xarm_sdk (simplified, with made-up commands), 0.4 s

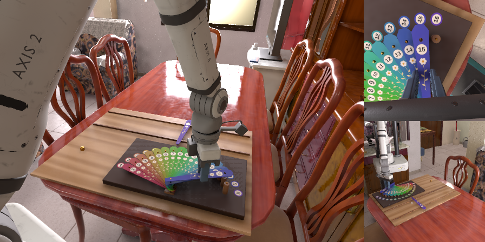R 496 -90 83, 2 -2 -100, -77 -64 0, 20. Base. Camera 76 -258 513, 75 43 -51, 51 -86 3
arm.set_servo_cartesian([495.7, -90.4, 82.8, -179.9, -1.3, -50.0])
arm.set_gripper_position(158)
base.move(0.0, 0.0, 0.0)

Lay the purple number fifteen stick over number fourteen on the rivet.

arm.set_servo_cartesian([495.8, -90.5, 73.5, -179.9, -1.4, -50.0])
arm.set_gripper_position(122)
base.move(-0.1, 0.0, 0.0)
